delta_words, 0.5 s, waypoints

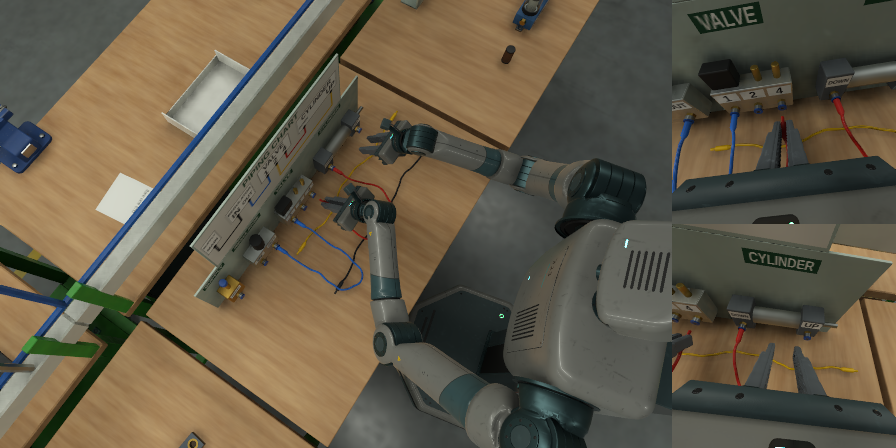R 43 1348 686, -53 77 35, 55 0 83, 34. L -84 1394 512, -58 71 39, 55 0 83, 10. Base. Camera 1467, -4 95 30, 100 4 0

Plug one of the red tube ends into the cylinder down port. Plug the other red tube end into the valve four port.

R right 0 tipaway 0 L left 14 away 10 close 5 B500500500
